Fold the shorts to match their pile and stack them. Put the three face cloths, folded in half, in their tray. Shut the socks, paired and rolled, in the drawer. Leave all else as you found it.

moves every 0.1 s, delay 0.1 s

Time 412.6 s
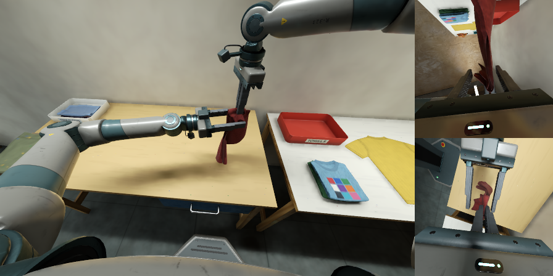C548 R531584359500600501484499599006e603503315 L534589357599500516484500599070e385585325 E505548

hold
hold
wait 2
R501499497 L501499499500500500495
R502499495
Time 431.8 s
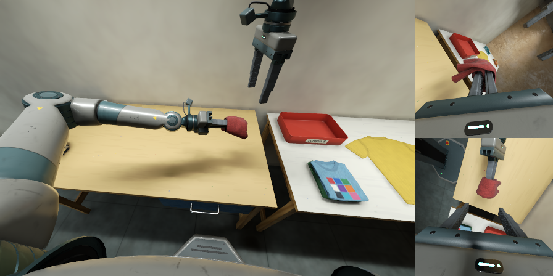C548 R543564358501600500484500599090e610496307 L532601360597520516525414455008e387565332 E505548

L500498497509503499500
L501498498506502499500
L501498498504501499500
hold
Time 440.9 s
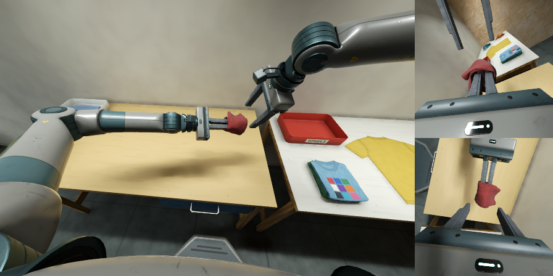C548 R541586354480590540492458591082e631508297 L532601360597517515505548412008e385574329 E505548

R496519498508501504500
R495517502
R494516506
R494516508
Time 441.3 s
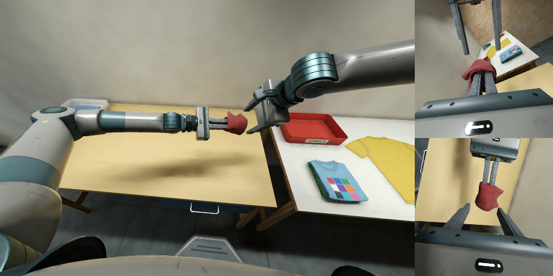C548 R539592354478586546495452588082e633513299 L532601360597517515505548412008e385574329 E505548

R495516508e493509512
R495517508e493509512
R495516508
R495517508
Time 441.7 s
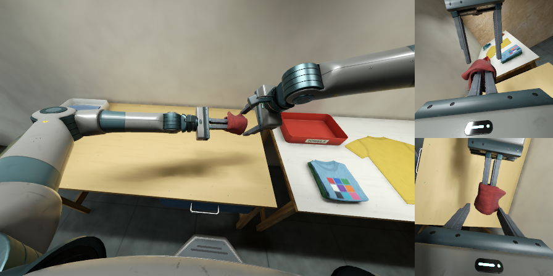C548 R538598357478586546495452588082e630516302 L532601360597517515505548412008e385574329 E505548

R495517508
R495517508
R495517508
R495516508
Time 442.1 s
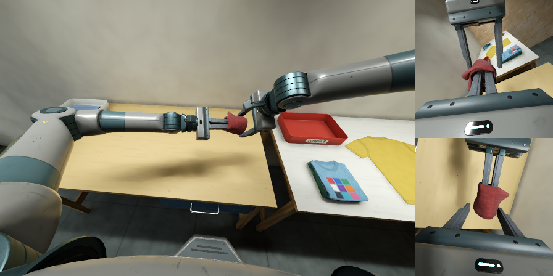C548 R536604360478586546495452588082e628520306 L532601360597517515505548412008e385574329 E505548

R497511506
R498506502
hold
hold
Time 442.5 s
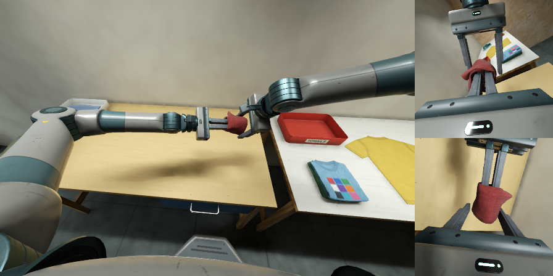C548 R535607362478586546495452588082e627522308 L532601360597517515505548412008e385574329 E505548

hold
R500499499
R500499500500500501497
R500498500
R500498501499500500500
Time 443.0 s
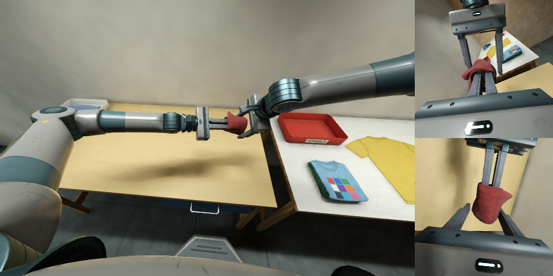C548 R535607362477586546495452588079e628523308 L532601360597517515505548412008e385574329 E505548

R500497501499500500497
hold
R499498500500500500497
hold
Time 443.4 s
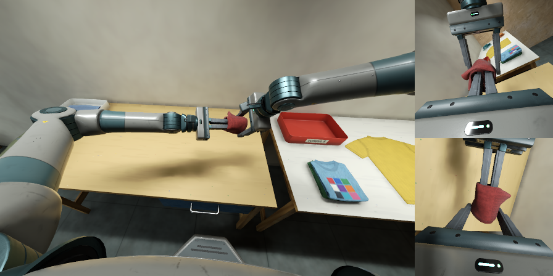C548 R535607363477586545495453588073e628522308 L532601360597517515505548412008e386574329 E505548

R500499499500500500497
hold
R500499499500500500497
hold
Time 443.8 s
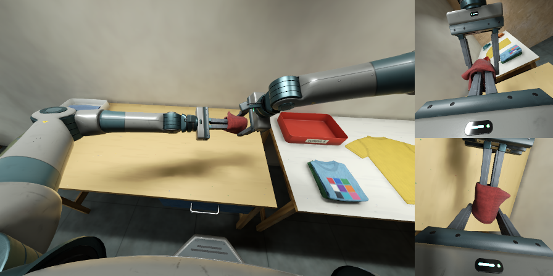C548 R535607363477586545495453588067e627522308 L532601360597517515505548412008e385574329 E505548

R500499499501500500497
Re497498501
R500499499500500500497
hold
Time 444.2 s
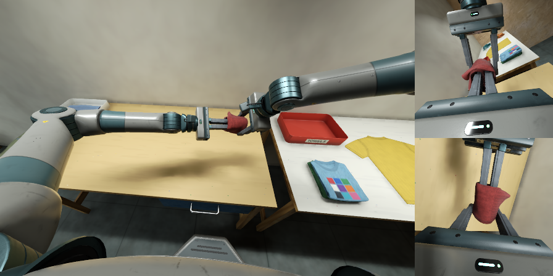C548 R535607363477586545495452588061e627522308 L532601360597517515505548412008e385574329 E505548

R500499499500500500497
hold
R500499498500500500497
hold
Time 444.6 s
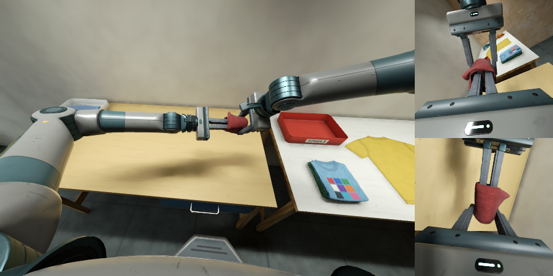C548 R535607363477586545495452588055e627521308 L532601360597517515505548412008e385574329 E505548

R500499499500500500497
hold
R500499499500500500497
hold
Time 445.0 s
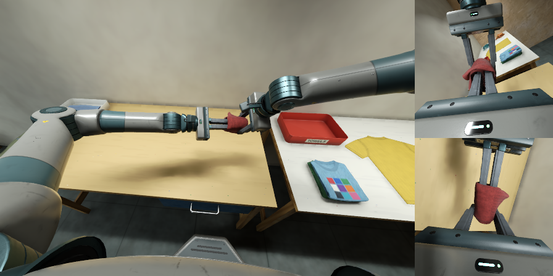C548 R535607363477586545495453588049e627521308 L532601360597517515505548412008e385574329 E505548

R499499498500500500497
hold
R499500498500500500497
hold
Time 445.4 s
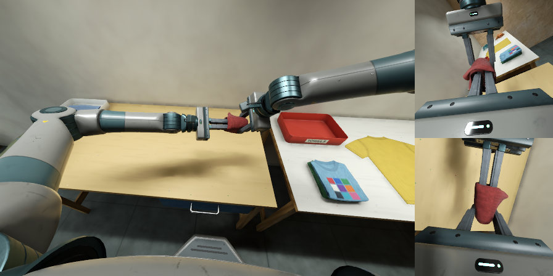C548 R535607363477586545495453588043e627521308 L532601360597517515505548412008e385574329 E505548

R500500498500500500497
hold
R500499498500500500497
hold
R500499498500500500497
hold
